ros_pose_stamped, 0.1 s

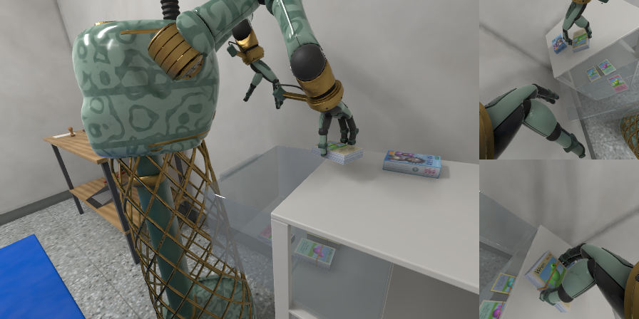R 384 -228 277, 1 -1 -100, 92 39 0, 53, tips 13 7 105, 17 72 105, 3 72 105. L 276 5 361, -23 15 -96, -91 32 27, 81, tips 13 10 103, 18 -89 104, 3 -89 105. Camera 139 -665 446, 7 93 -36, 99 -11 -9
right_pose: {position: {x: 0.3842, y: -0.2278, z: 0.2773}, orientation: {x: 0.553, y: 0.833, z: -0.002, w: 0.005}}
right_gripper: {position: 0.0527}
right_thumb: {thumb_x: 0.0131, thumb_y: 0.0068, thumb_z: 0.1048}
right_index: {index_x: 0.0174, index_y: 0.0720, index_z: 0.1052}
right_middle: {middle_x: 0.0032, middle_y: 0.0722, middle_z: 0.1052}
left_pose: {position: {x: 0.2761, y: 0.0055, z: 0.3610}, orientation: {x: 0.568, y: -0.811, z: -0.128, w: 0.053}}
left_gripper: {position: 0.0806}
left_thumb: {thumb_x: 0.0127, thumb_y: 0.0103, thumb_z: 0.1033}
left_index: {index_x: 0.0178, index_y: -0.0890, index_z: 0.1043}
left_middle: {middle_x: 0.0035, middle_y: -0.0895, middle_z: 0.1053}

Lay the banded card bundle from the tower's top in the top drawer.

right_pose: {position: {x: 0.3644, y: -0.1789, z: 0.2771}, orientation: {x: 0.493, y: 0.870, z: 0.001, w: 0.001}}
right_gripper: {position: 0.0382}
right_thumb: {thumb_x: 0.0131, thumb_y: 0.0268, thumb_z: 0.1018}
right_index: {index_x: 0.0178, index_y: 0.0595, index_z: 0.1045}
right_middle: {middle_x: 0.0035, middle_y: 0.0639, middle_z: 0.1041}
left_pose: {position: {x: 0.2445, y: 0.0239, z: 0.3266}, orientation: {x: 0.513, y: -0.838, z: -0.174, w: 0.070}}
